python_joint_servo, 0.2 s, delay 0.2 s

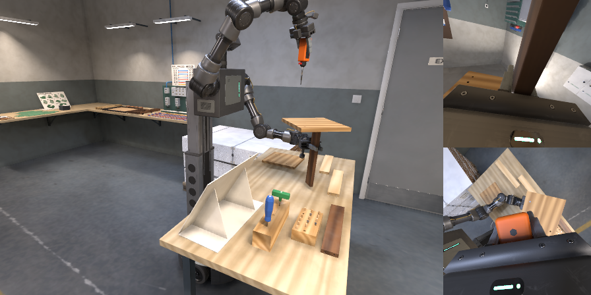R joints 147 7 -112 66 -69 57 101, 542 -38 733, 20 38 -90, 88 -47 0, 42. L joints 26 -8 -3 69 -48 -6 1, 663 -53 246, 58 -81 3, 81 58 -2, 17. Torso joints 877. Base. Camera 792 -1372 636, -45 84 -30, 88 47 1
right.servo_j([2.565, 0.127, -1.952, 1.152, -1.206, 1.000, 1.759])
right.gripper.move(0.042)
left.servo_j([0.455, -0.137, -0.061, 1.202, -0.837, -0.107, 0.024])
left.gripper.move(0.017)
torso.move(0.877)
base.move(0.000, 0.000, 0.000)

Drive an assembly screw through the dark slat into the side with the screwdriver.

right.servo_j([2.568, 0.130, -1.946, 1.159, -1.208, 0.996, 1.763])
right.gripper.move(0.032)
left.servo_j([0.451, -0.122, -0.108, 1.328, -0.839, -0.276, -0.020])
left.gripper.move(0.000)
